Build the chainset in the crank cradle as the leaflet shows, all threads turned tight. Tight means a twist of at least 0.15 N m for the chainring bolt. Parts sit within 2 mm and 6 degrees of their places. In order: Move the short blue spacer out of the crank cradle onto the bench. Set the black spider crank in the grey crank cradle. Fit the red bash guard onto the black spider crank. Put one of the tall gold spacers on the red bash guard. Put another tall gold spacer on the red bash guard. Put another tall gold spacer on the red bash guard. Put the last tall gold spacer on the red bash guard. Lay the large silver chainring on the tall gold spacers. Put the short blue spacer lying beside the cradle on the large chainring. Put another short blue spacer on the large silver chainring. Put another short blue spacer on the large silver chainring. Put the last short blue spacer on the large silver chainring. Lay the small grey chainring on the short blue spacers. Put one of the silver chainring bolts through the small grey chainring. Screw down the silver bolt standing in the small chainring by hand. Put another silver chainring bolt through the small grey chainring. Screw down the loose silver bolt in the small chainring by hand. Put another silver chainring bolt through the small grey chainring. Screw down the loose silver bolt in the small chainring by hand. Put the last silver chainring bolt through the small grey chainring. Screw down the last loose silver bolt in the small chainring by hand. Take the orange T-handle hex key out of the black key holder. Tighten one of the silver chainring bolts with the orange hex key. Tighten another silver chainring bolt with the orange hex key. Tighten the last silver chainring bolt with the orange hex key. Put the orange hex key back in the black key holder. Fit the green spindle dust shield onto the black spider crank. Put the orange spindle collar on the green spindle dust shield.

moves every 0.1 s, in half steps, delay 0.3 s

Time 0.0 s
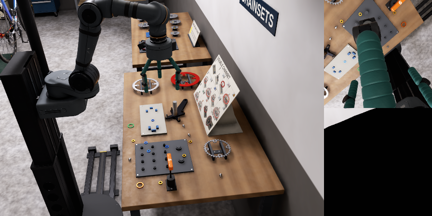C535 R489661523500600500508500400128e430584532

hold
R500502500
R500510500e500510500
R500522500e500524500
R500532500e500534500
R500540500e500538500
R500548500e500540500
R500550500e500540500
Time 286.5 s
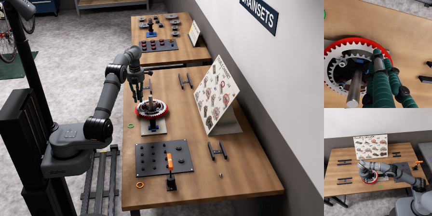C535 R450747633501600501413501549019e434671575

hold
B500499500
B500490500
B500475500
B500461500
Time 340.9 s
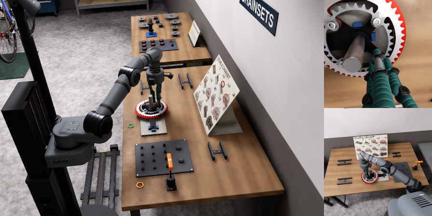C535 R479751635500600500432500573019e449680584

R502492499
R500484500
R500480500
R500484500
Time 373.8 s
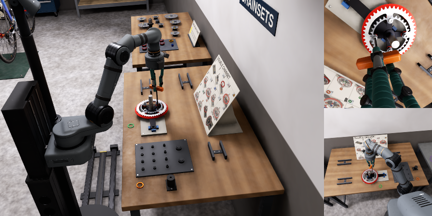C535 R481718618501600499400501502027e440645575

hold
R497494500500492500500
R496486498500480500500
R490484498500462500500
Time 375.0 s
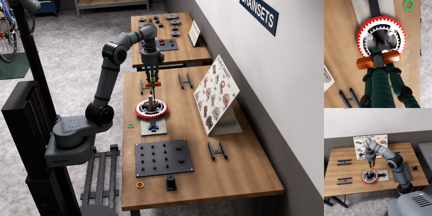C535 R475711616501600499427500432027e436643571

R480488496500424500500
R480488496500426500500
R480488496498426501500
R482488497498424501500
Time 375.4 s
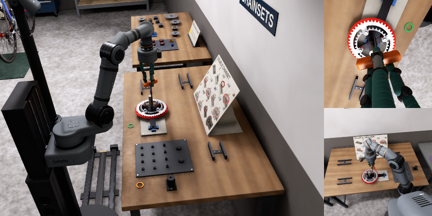C535 R471709616500600499477499403027e434642570

R483488499498424501500
R483488499500424503500
R486488502501424502500
R488488505500424500500
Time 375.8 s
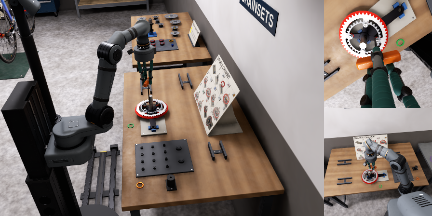C535 R467706615501600499534499406027e432641568

R490486506500424500500
R491486511498424501500
R493486514500424500500
R496488517500424500500
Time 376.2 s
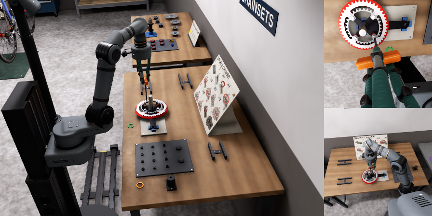C535 R464703616500600499584499446027e431640568

R497486518500424500500
R500488518500424500500
R500490518500424500500
R499490520500424500500
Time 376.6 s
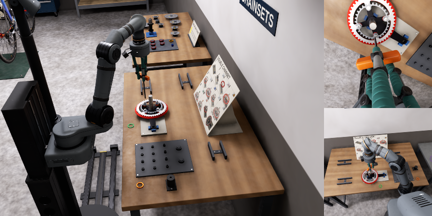C535 R463700619500600499600500501027e431641572

R500492521500424500500
R500500521500424500500
R500510521500424500500
R500520521500424500500
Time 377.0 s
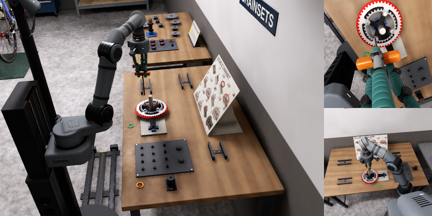C535 R463698624500600499583500555027e432643577

R500528518501424502500
R500538518501424502500
R500542518503426500500
R500540518502432499500
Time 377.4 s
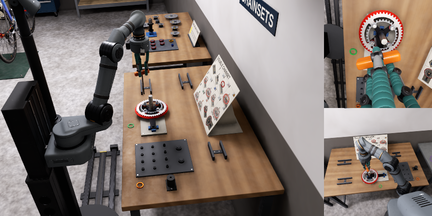C535 R462701628500600499546501589027e433645581

R500536516502440499500
R499528511503458500500
R500518506501476502500
R500508500500490500500
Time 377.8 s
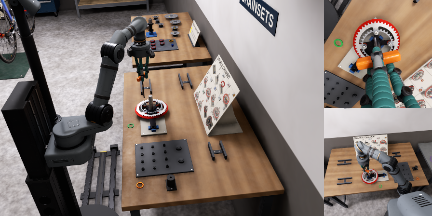C535 R463710632500600499493501600027e434647582

hold
hold
R500498500500500500500
hold
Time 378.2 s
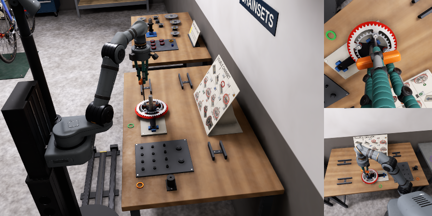C535 R462714633500600499476500597027e434647582

R500502500
R500504503
R500508503500498500500
R501510502
R501510502
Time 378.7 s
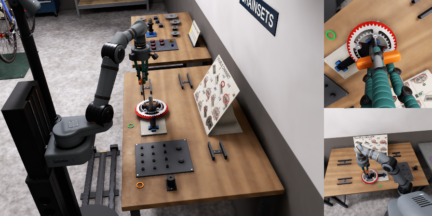C535 R462714633500600499476501597027e434647582

R500506500
R500506500
R500506500
R500504500
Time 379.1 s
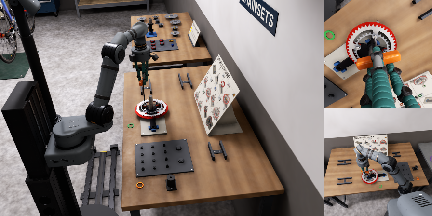C535 R463716633500600499475501597027e434648582

R500504500
R500504500
R500504500
R500504500
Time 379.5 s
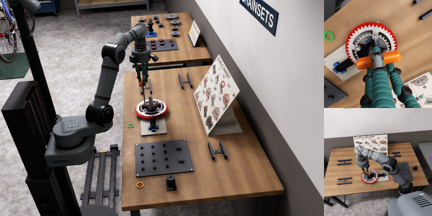C535 R463717633500600499476501597027e434648582

R500504500
R500504500
R500506500
hold
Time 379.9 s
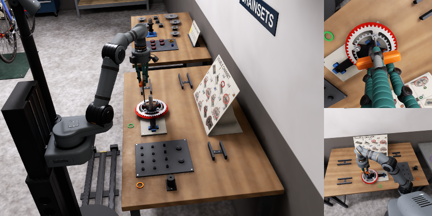C535 R463718633500600499475501597027e435648582

R500500500
hold
hold
hold
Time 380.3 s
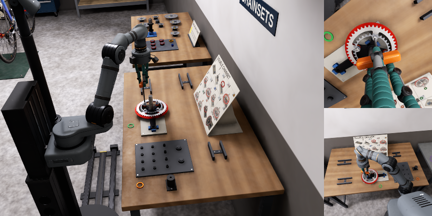C535 R463719633500600499476501597027e435648582

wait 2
R500500497500538500500
R499500496500576500500
R499500496500590500500
R497500497500590500500
R497500497500590500500
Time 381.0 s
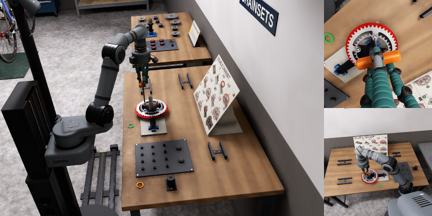C535 R462719633500600500504500600027e434647581

R497500497498592501500
R496500498498592501500
R496500498500590500500
R496500498500590500500
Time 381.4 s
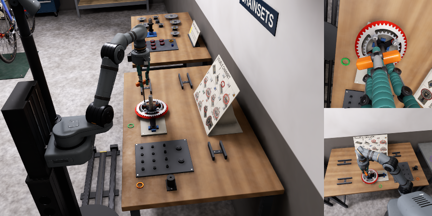C535 R462719632500600500567500574027e434647580

R497500500498592501500
R497500503498592501500
R496500501498590501500
R496500501500590500500e500502497
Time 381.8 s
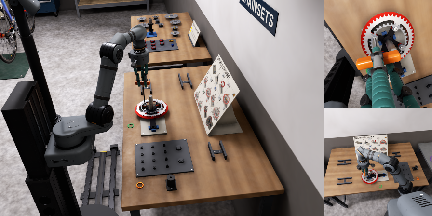C535 R461719632500600501597500523027e433646580

R497500503500592500500
R497500503498592501500
R498500504498588501500
R498500501500572500500
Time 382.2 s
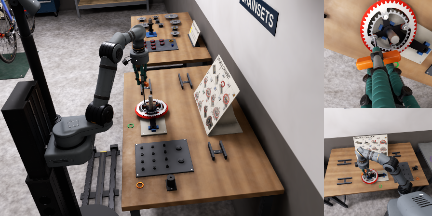C535 R460719633500600500589500455027e432646580

R498500501500554500500
R498500501500542500500
R500500503498536501500
R500500500500532500500
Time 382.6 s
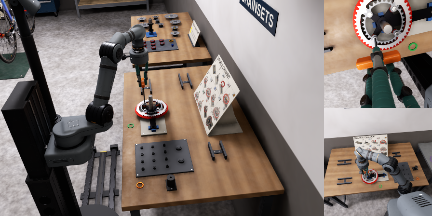C535 R460719633500600501549500413027e432646580

R500500500500530500500
R500500500501530502500
R501500502498532501500
R500500503500532500500
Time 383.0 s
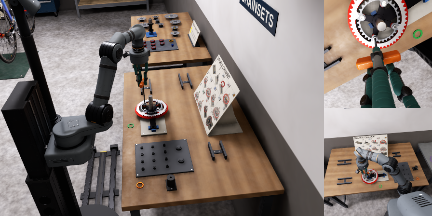C535 R460719634501600500523500403027e432645581

R498500501500530500500
R500500500500530500500
R501500502501532502500
R501500502501532502500
